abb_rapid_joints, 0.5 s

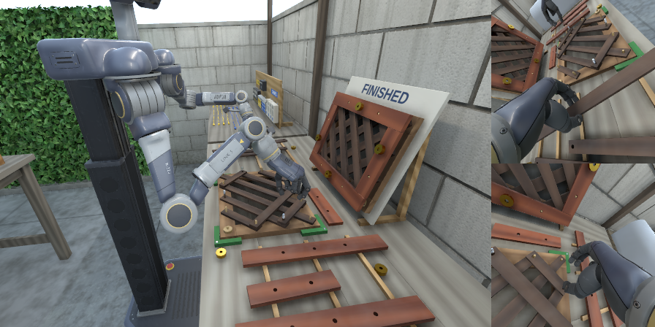R joints 50 27 -65 112 -1 -95 47, 481 -230 124, 3 3 -100, 88 -47 1, 41, tips 14 19 124, 24 74 126, 6 75 125, -10 42 63, -22 40 58. L joints 77 65 -92 93 97 -71 -63, 424 267 105, 0 1 -100, -28 96 1, 26, tips 16 -25 124, 24 -66 126, 7 -66 125, -10 -43 56, -22 -42 50. Torso joints 632. Base. Camera 274 -841 536, 10 90 -43, 99 -13 -4
T_ROB_R: MoveAbsJ [50.0,27.0,-64.7,111.9,-0.9,-94.9,47.2], vmax, fine, tool0;
T_ROB_R: g_MoveTo 40.9;
T_ROB_R: Set_thumb [14.4,18.7,124.1];
T_ROB_R: Set_index [23.7,74.3,125.5];
T_ROB_R: Set_middle [5.9,74.8,124.8];
T_ROB_R: Set_ring [-10.1,41.6,63.4];
T_ROB_R: Set_little [-21.7,39.8,57.7];
T_ROB_L: MoveAbsJ [77.0,65.3,-91.7,93.2,97.1,-70.7,-62.7], vmax, fine, tool0;
T_ROB_L: g_MoveTo 25.7;
T_ROB_L: Set_thumb [15.7,-25.0,124.0];
T_ROB_L: Set_index [23.8,-65.8,125.5];
T_ROB_L: Set_middle [6.9,-65.6,125.2];
T_ROB_L: Set_ring [-10.0,-42.7,55.9];
T_ROB_L: Set_little [-21.8,-41.8,50.4];
Set_torso [631.7];
Set_base [0.0,0.0,0.0];

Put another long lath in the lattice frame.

T_ROB_R: MoveAbsJ [71.6,33.2,-60.0,117.5,36.2,-91.7,2.1], vmax, fine, tool0;
T_ROB_R: Set_thumb [14.5,18.8,124.1];
T_ROB_R: Set_index [23.7,75.2,125.5];
T_ROB_R: Set_middle [5.9,74.7,124.7];
T_ROB_R: Set_ring [-9.8,40.2,65.6];
T_ROB_R: Set_little [-21.3,39.5,58.7];
T_ROB_L: MoveAbsJ [65.1,61.0,-97.9,110.2,69.4,-57.3,-16.1], vmax, fine, tool0;
T_ROB_L: g_MoveTo 10.9;
T_ROB_L: Set_thumb [16.2,-35.4,121.8];
T_ROB_L: Set_index [22.7,-60.2,124.1];
T_ROB_L: Set_middle [6.6,-60.0,123.2];
T_ROB_L: Set_ring [-10.3,-42.1,56.3];
T_ROB_L: Set_little [-21.2,-41.3,50.7];
